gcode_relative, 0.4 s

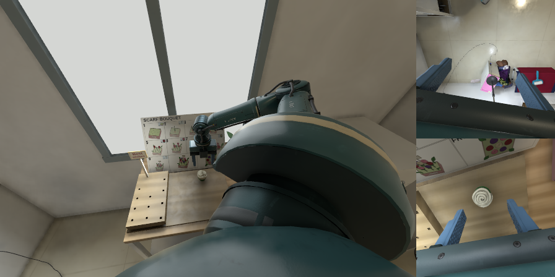R 340 -435 132, 0 0 -100, -78 -63 0, 71. L 269 337 419, 0 -1 -100, -48 88 -1, 110. Base. Head -57 40. Camera 76 -71 653, 42 -64 -64, -84 -55 0

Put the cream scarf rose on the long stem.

T1 G91 G1 X2.6 Y9.5 Z-38.3 A0.0 B0.2 C2.1 S71.0
